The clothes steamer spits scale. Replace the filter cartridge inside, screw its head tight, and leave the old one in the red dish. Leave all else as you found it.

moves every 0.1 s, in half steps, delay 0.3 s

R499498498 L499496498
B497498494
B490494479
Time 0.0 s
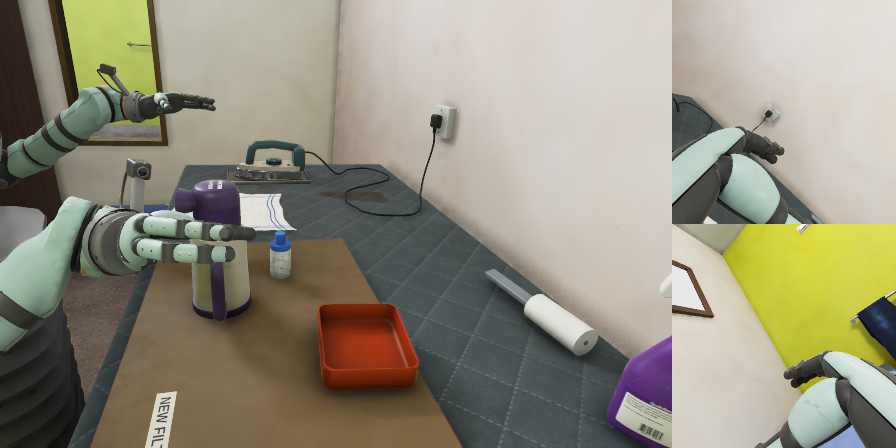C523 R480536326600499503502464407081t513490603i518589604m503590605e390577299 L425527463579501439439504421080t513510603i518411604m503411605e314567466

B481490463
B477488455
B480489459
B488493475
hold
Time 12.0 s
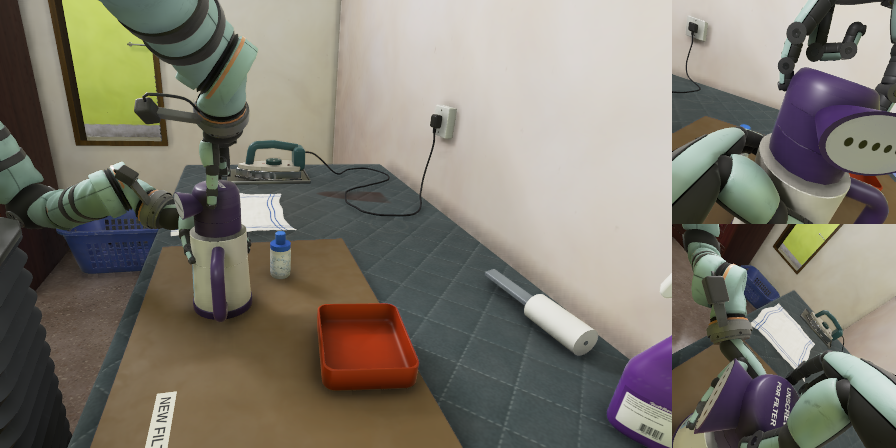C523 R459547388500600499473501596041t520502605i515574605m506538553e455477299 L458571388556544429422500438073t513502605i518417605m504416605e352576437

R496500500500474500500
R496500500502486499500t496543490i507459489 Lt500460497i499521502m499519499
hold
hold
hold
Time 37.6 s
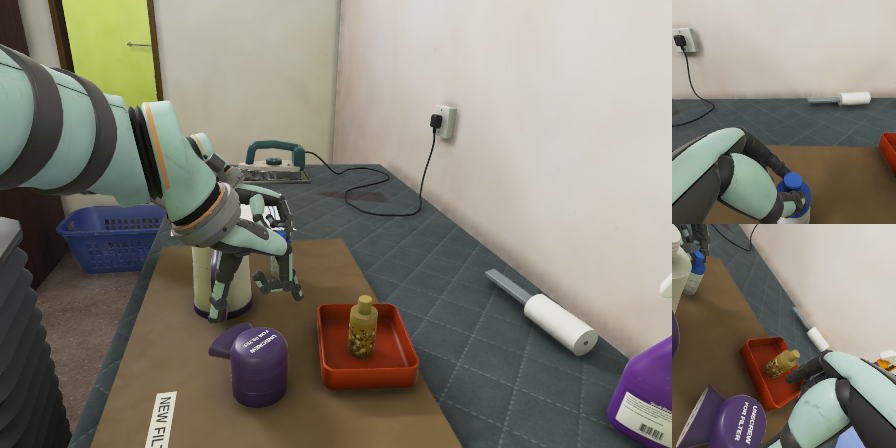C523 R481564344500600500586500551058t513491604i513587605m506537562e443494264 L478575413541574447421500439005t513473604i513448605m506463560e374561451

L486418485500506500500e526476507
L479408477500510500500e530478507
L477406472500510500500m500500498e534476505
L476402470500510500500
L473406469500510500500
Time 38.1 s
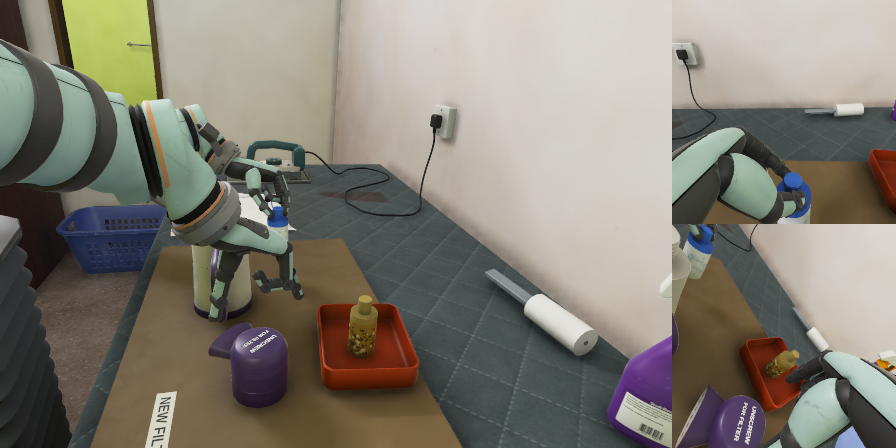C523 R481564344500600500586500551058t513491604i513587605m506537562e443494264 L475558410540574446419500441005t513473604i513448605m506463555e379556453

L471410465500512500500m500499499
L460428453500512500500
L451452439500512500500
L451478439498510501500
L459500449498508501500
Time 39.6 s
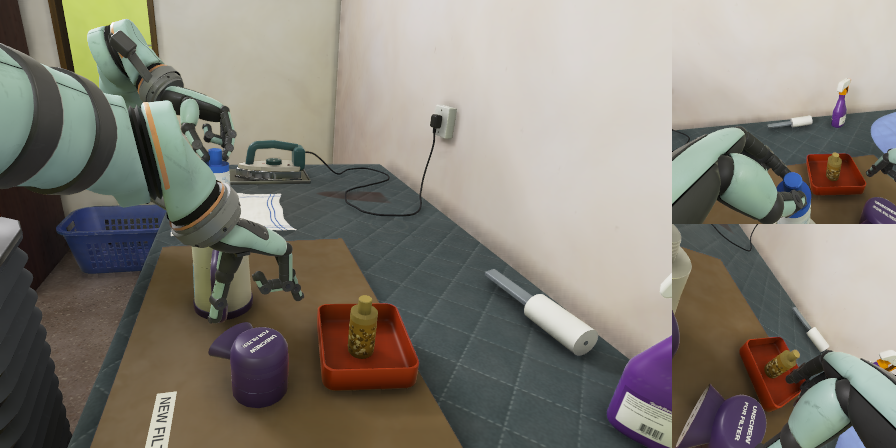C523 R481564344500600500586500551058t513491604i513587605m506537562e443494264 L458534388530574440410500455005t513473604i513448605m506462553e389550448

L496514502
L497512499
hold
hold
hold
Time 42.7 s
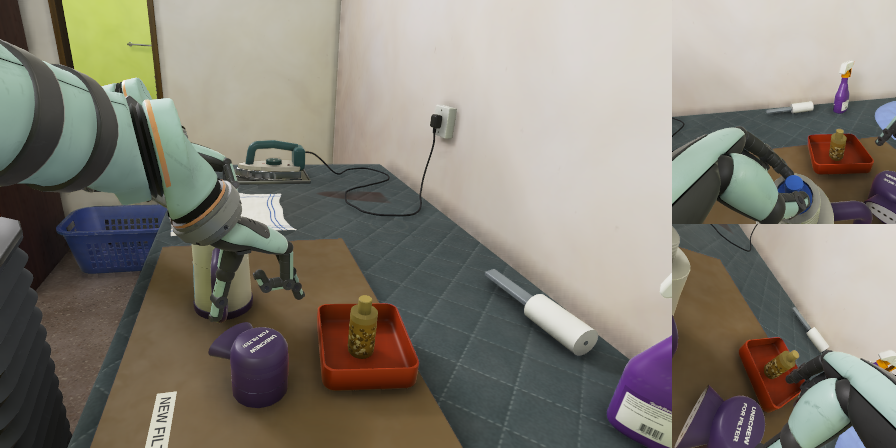C523 R481563344500600500586500551058t513491604i513587605m506537562e443493264 L458551389530574440411500455010t515476604i514445605m506462553e378559450

R498512501 L461516547474484484500t499519500i499481500m499500505
R498512501 L460520545474484484500t499518499i499484499
R498508501 L463522541477486485500m500500502
R498506501 L467524537480488488500
R498504501 L479524524487492491500t500502500i500499500
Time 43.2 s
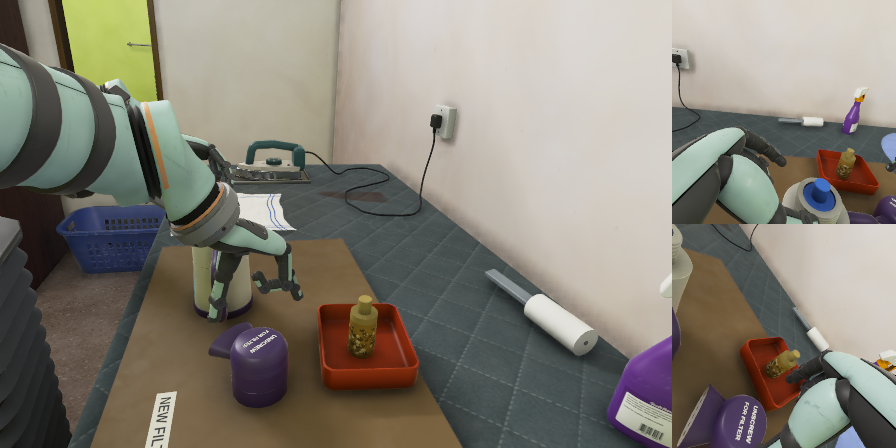C523 R481565344500600500586500551058t513491604i513587605m506537562e444494264 L450549399546557432417501445046t513500605i513419605m505464561e358568453

R498504501 L490520507
L496512502
Le500498504
hold
hold
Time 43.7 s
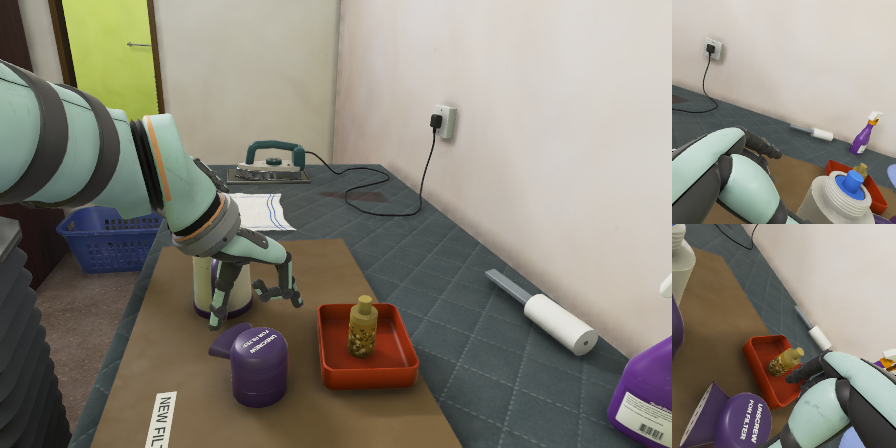C523 R481567344500600500586500551058t513491604i513587605m506537562e444496265 L444555405555544429421500439059t513509604i513412604m505464562e344572452

hold
Lt500503499i501496498m500499504
Lt500510495i502488494m499491519
Lt500517490i504483490m498461534
Lt499517488i504481487m498434525
Lt500513489m499435508
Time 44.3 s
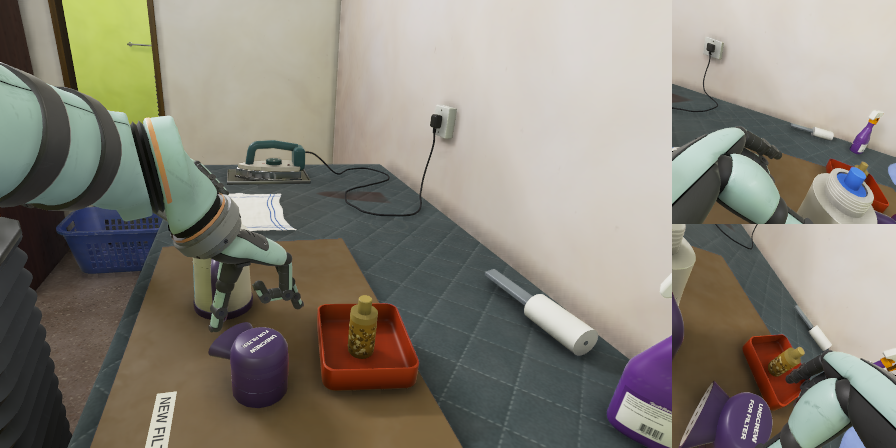C523 R481567344500600500586500551058t513491604i513587605m506537562e444496265 L445555405555544429421500439059t513509604i513412604m505464563e344572453

hold
hold
hold
R496506500t500501500 L504504494t500498503i500503503m501503503
R496516500t500503501i500498501 L511514486t500492507i500509507m501509507
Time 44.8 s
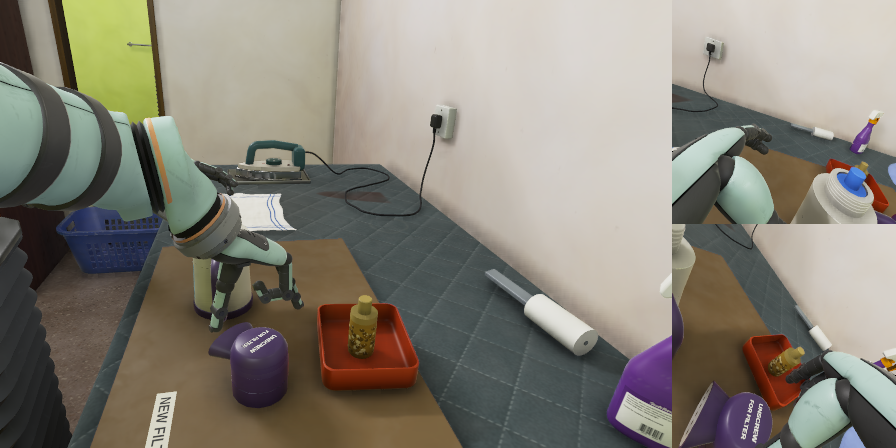C523 R481567344500600500586500551058t513491604i513587605m506537562e444496265 L445555405555544429421500439080t512530590i517390590m503394593e344572453

R498526501t500507501i500496501 L520528472t500489509i500513509m500512509
R498536501t500502501i500498501e509514509 L529538460t500490507i501513509m500513508
R496538500 L534540456i501505503m500505503
R497534499t500501500i500498500 L534538456t500496502i500505503m500505503e525510460
R498528501t500504500i500495500 L528530459t500496502e525506465
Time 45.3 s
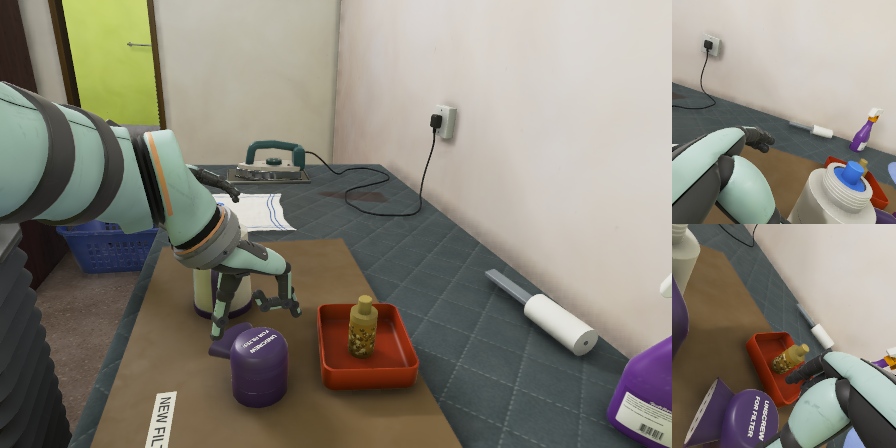C523 R481572344500600500586500551052t513496605i513584605m506537562e445498266 L448560401555544429421500439080t513523596i517400597m504399599e347574447

R498518501 L524524463500498500500t500498501m500502500e522504469
R496508500t500503500i500496500 L520516472t500491503i500512504m500507502e519504475
Rt500503500i500496500 L513508482t500503499i500504503m500504503
Rt500503500i500495500 L504502491t500499501m500502502
Rt500503500i500501500 Lt500498501i500501501m500503501
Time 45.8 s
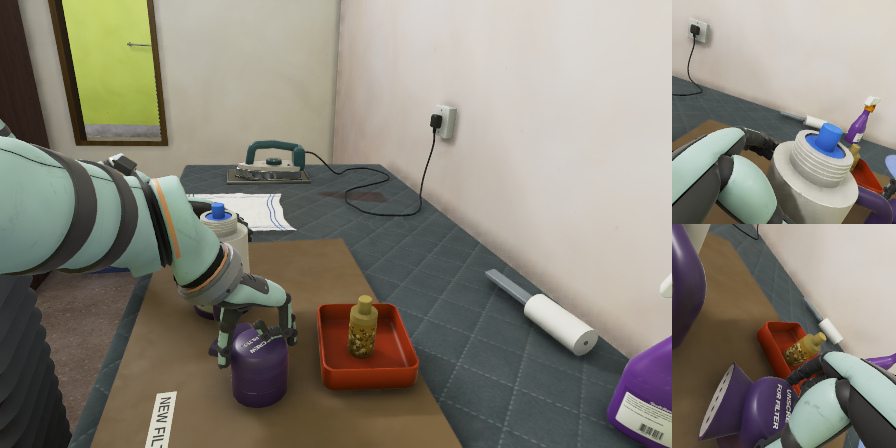C523 R481580344500600500586500551047t513499605i513579605m506537562e446502267 L457570389555544429421500438080t513515601i518407602m504406602e352576438

Rt500505500i500494500 Lt500495502i500498499m500505500
R498496501t500521500i501478499m500500498 Lt500495502
Rt502536495i503462493m500500497 Lm500506500
Rt503541493i504459491 Lm500506500
Rt503543491i504459490m500500497 Lt500501500i500501501m500502501
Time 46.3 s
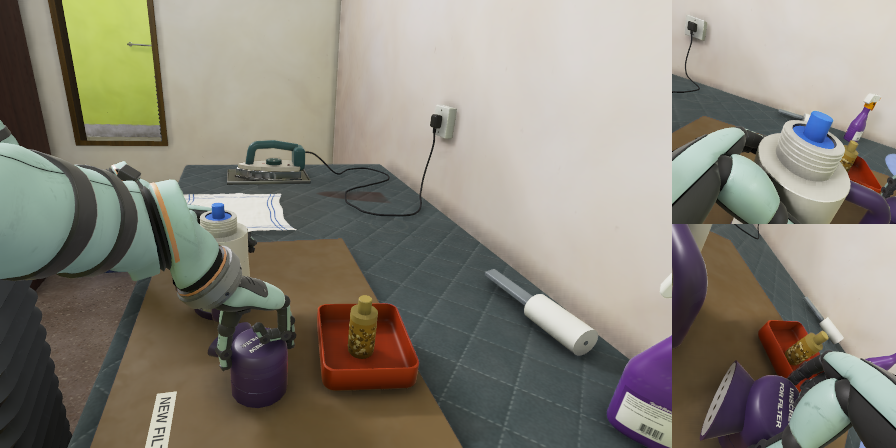C523 R481580344500600500586500551043t513501605i513577605m506537562e446503267 L458571387556544429422500438080t513511603i518409603m504413605e353576436

Ri503459489 Lt501484503i500511503m500506501
Rm500500497 Lt501466503i499522505m500512501
Rt506542491 Lt502456500i499527504m500516500
R496492502 Li499523502m500517499
R496480502t510541491i495458488m500500498 Li500523502m500518499
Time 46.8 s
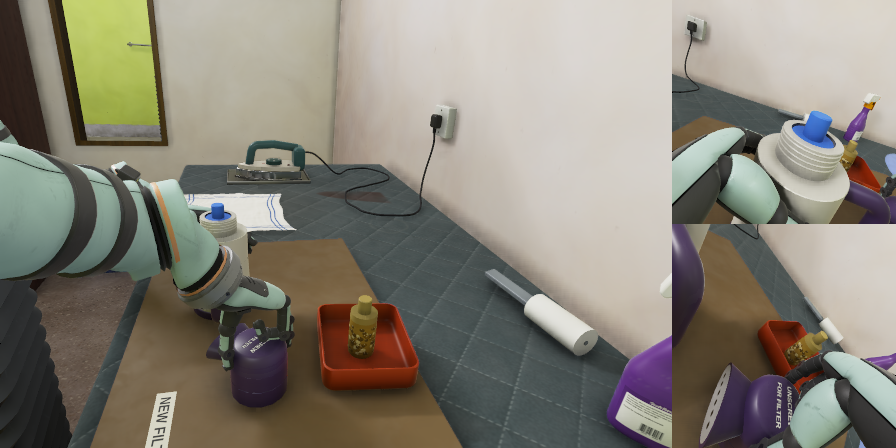C523 R481580344500600500586500551040t510503605i519575606m506537558e446502267 L458571387556544429421500438080t512508604i518412604m504416605e353576436

R496460506500496500500
R493438513500492500500t511542491m500500498
R486424525500484500500t513542490i491458487m500500498
R477420543500474500500
R472420555500468500500t513542490m500501499
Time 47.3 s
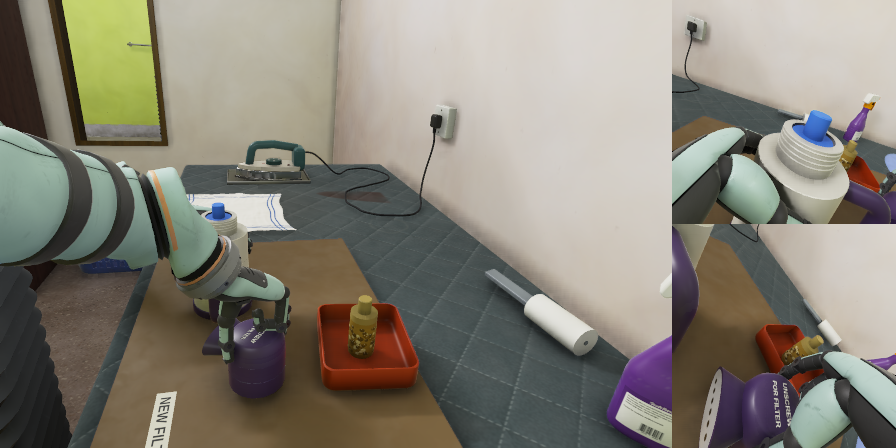C523 R481574345500600500585500553039t509504605i527573606m506537555e445498266 L458571387556544429421500438074t512503605i518416605m504416605e353576436

R469422558501464502500t504542490i507461491
R468422557501464502500t496542491
R470422556500464500500
R471422557500464500500t492541491i503459489
R469422558500464500500
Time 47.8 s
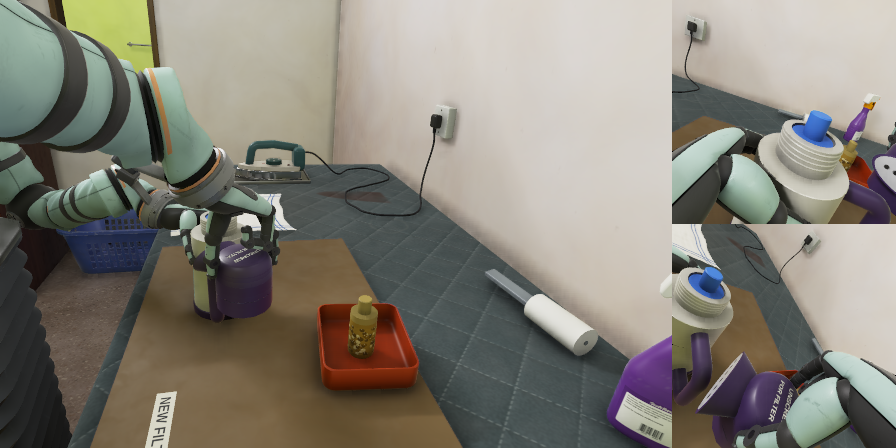C523 R474554358500600500567500574040t527504605i512574605m506538553e447489270 L458571387556544429421500438073t512502605i518416605m504416605e353576436

R467430559500464500500
R466444565501464502500e517478547
R464464570501466502500
R463488568502470499500
R470510556502478499500
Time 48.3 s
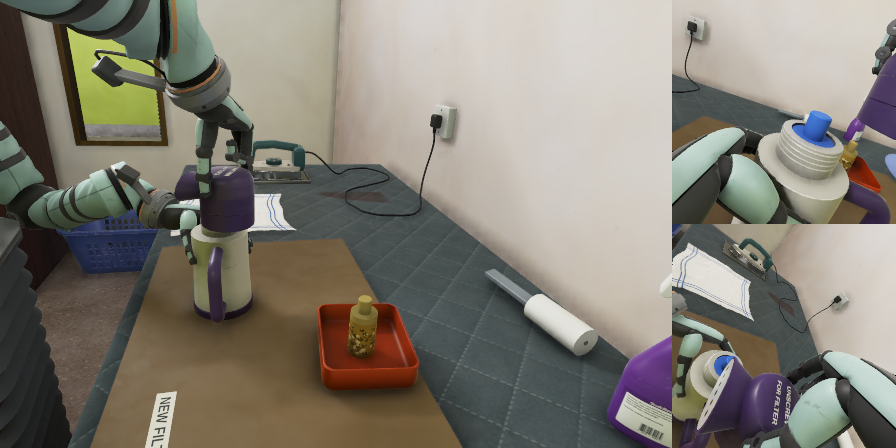C523 R466534374500600499538501592041t517503605i516575606m506538553e451482281 L458571387556544429421500438073t512502605i518416605m504416605e353576436

R481528532500486500500
R491534513
R495530503
R496520500
hold
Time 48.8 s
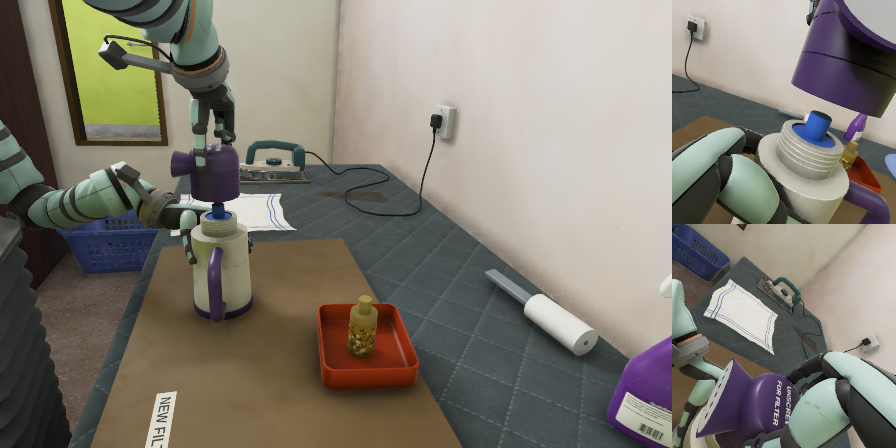C523 R459536388500600499518501598041t517503605i516575606m506538553e456485292 L458571388556544429421500438073t512502605i518416605m504416605e353576436

hold
hold
hold
hold
R501496497
hold
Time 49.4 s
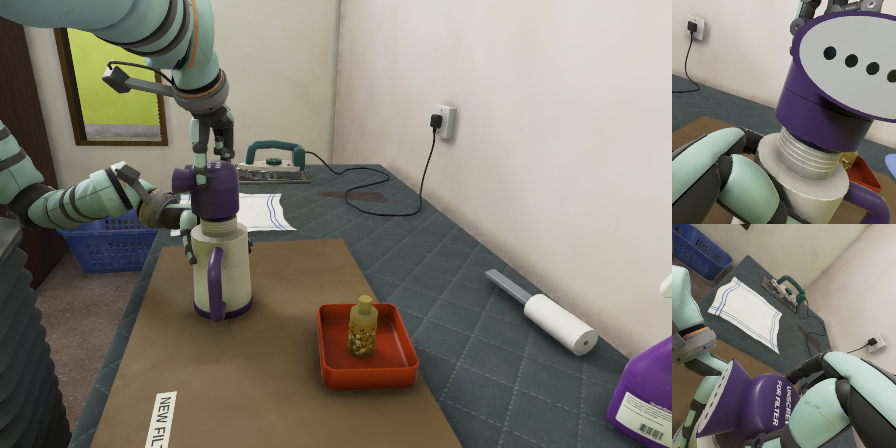C523 R459540388500600500518500598041t516503605i516575606m506538553e456487292 L458571388556544429421500438073t512502605i518416605m504416605e353576436

hold
R498498501
hold
hold
R500504500
R502512499
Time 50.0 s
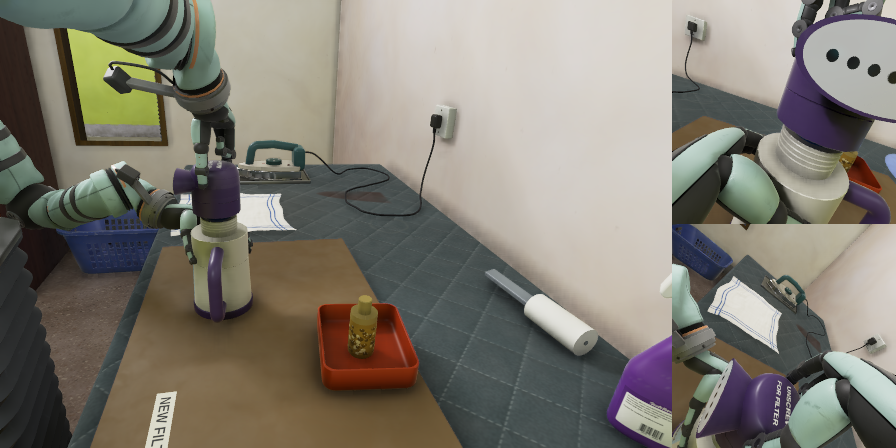C523 R459540388500600500518500598041t516503605i516575606m506538553e456487292 L458571388556544429421500438073t512502605i518416605m504416605e353576436

R500516500
R497518499
R497518499
R497514499 Lt503464498i500519502m499519499
R497506499
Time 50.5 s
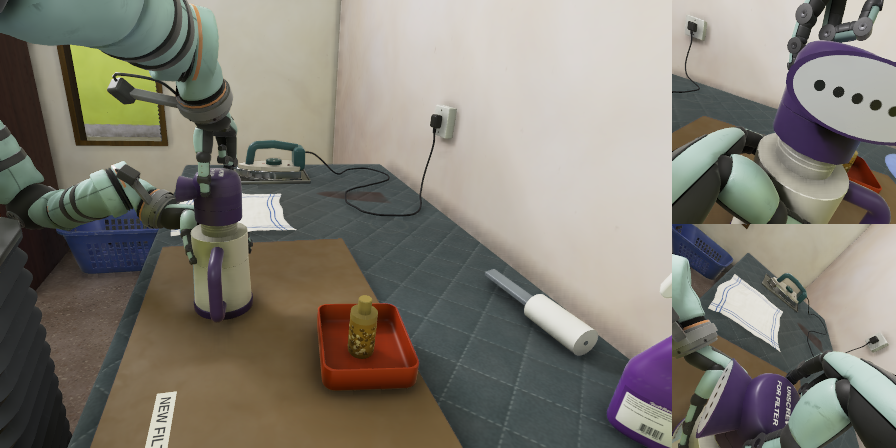C523 R460544388500600500518500598041t516503605i516575606m506538553e456489292 L458571388556544429421500438073t512502605i518416605m504416605e353576436

R498504501
hold
R500504500500498500500
hold
hold
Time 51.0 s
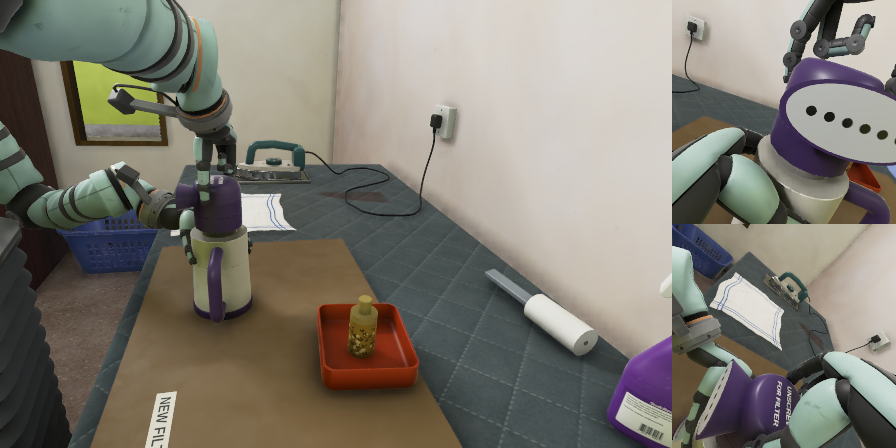C523 R459546387500600500518500598041t516502605i516574606m506538553e457490292 L458571387556544429421500438073t512502605i518417605m503416605e353576436

R500500500500514500500 L501500502
R502498499500530500500 L501502502
R502500499500546500500
R499500498500560500500
R498500496500576500500
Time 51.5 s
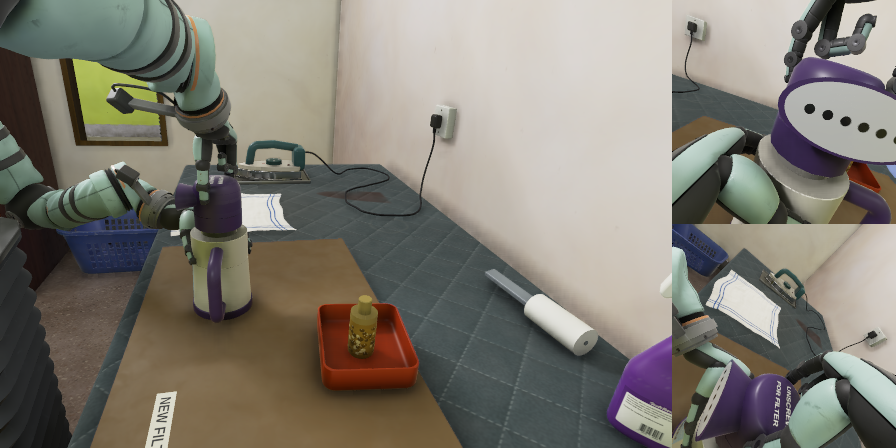C523 R460546387500600500527500596041t516502605i516574606m506538553e457489292 L458571387556544429421500438073t513502605i518417605m503416606e353576436

R499500498500588500500
R499500498499592498500
R499500498499588498500
R499500498499572498500
R499500498499550498500
